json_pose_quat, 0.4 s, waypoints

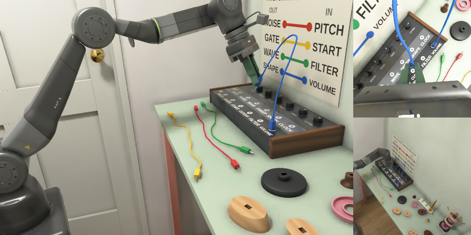R 760 -177 166, 22 -36 -91, -87 -50 -2, 12. Base. Camera 199 -816 401, 39 84 -38, 89 -45 -8
{"arm": {"position": [0.760, -0.177, 0.166], "rotation": [0.100, 0.844, -0.492, 0.191], "gripper": 0.012}, "base": [0.000, 0.000, 0.000]}

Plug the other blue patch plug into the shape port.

{"arm": {"position": [0.788, -0.223, 0.116], "rotation": [0.175, 0.812, -0.463, 0.309], "gripper": 0.000}}
